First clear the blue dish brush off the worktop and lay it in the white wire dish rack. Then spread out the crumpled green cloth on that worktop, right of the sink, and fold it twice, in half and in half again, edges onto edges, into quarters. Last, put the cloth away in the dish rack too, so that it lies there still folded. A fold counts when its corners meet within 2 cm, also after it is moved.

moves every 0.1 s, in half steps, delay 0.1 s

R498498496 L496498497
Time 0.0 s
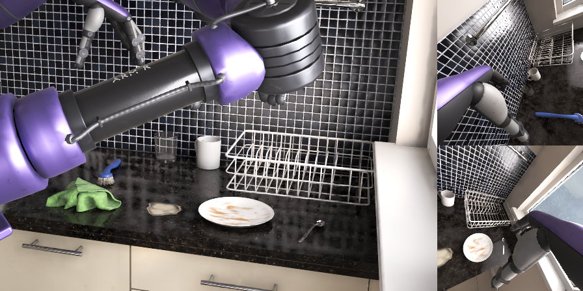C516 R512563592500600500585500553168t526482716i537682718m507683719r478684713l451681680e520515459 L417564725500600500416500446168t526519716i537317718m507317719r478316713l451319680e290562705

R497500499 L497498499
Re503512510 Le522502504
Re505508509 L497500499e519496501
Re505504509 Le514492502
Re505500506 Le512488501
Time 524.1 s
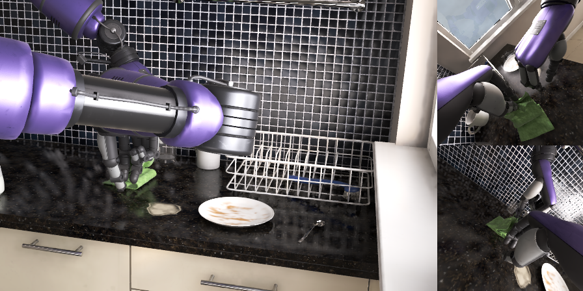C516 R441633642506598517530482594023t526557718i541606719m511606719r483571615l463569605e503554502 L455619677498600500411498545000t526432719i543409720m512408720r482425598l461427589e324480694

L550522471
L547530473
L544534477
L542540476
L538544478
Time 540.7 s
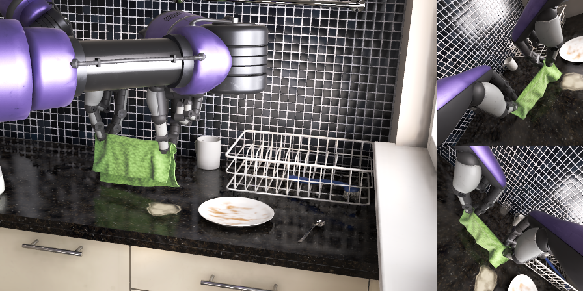C516 R468609652500600500517500599000t526566718i542590720m511590720r482575598l461573589e505527503 L423609674500600500429500430000t527432718i542407720m511408720r482425598l461427589e300468689

hold
hold
hold
hold
R500508500498500501500 L496510502498500501500
R502520504495500503500 L498520505495500503500
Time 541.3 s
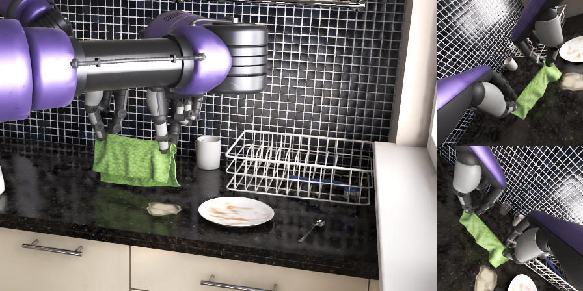C516 R468609652500600500517500599000t526566718i542590720m511590720r482575598l461573589e505528503 L423610674500600500429500430000t527432718i542407720m511408720r482425598l461427589e300468689

R505526509493500504500 L501526511493500504500
R505524513495500503500 L504522516494500501500
R505518513495500503500 L504518516494500501500
R505516513496500502500 L504516516496500500500
R507514517498500501500 L505514518498500501500
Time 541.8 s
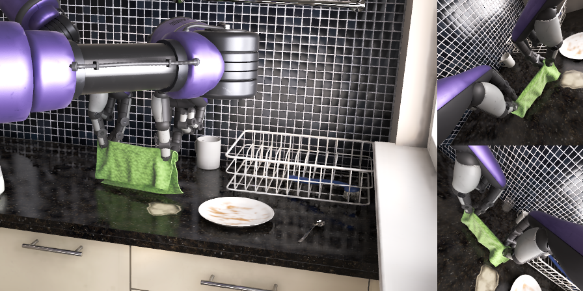C516 R470616655496600493516507598000t526566718i542590720m511590720r482575598l461573589e501531508 L424616677497600493429493430000t527432718i542407720m511408720r482425598l461427589e303471690

R507514514m499487494 L505512518498500501500e542502503
R504506507500502500500 L503506510e537500501
R500498500 Le530502502
L496496500
hold
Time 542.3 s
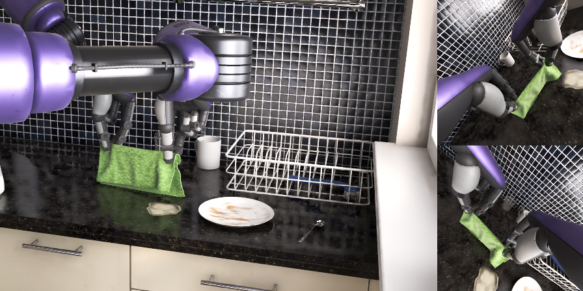C516 R471618657496600492517508598000t526566718i542590720m511590720r482575598l461573589e499532511 L426618679496600492429492431000t527432718i542407720m511408720r482425598l461427589e305471690

hold
hold
hold
hold
hold
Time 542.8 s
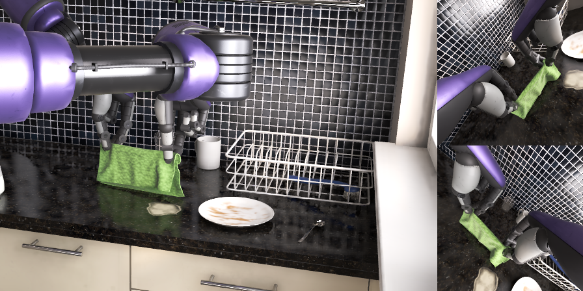C516 R471618657496600493517508598000t526566718i542590720m511590720r482575598l461573589e499532510 L426618680496600493429492430000t527432718i542407720m511408720r482425598l461427589e305471690

hold
hold
hold
hold
hold
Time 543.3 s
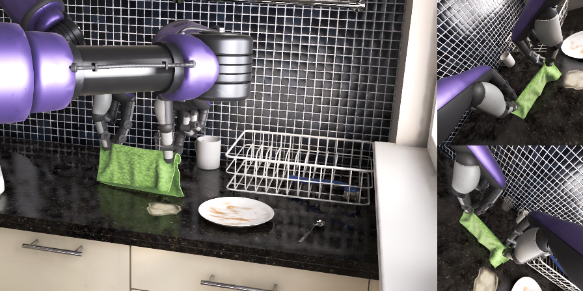C516 R471618657496600493517508598000t526566718i542590720m511590720r482575598l461573589e499532510 L426618680496600493429492430000t527432718i542407720m511408720r482425598l461427589e305471690

hold
hold
hold
R502504508502500499500 L499498507
R507510519 L504500516
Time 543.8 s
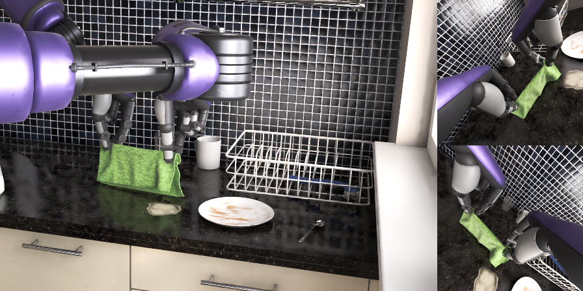C516 R472618658496600493517507598000t526566718i542590720m511590720r482575598l461573589e499532511 L426618680496600493429492430000t527432718i542407720m511408720r482425598l461427589e305471690

R509514522504500498500 L508502520
R510510524505500497500 L507502521
R511506521507500496500 L506498520
R509502518507500496500 L506494515
R503502510 L503496510
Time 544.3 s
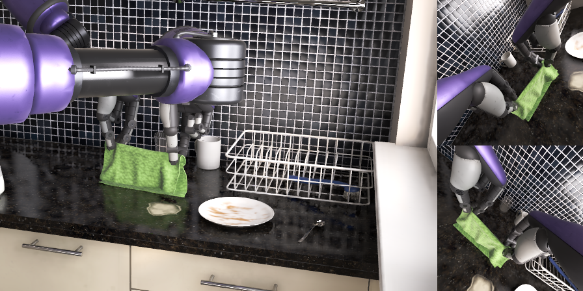C516 R475621665498600496517504598000t526566718i542590720m511590720r482575598l461573589e496535514 L429619685496600492429491431000t527432718i542407720m511408720r482425598l461427589e306471691

hold
hold
hold
hold
R499498498
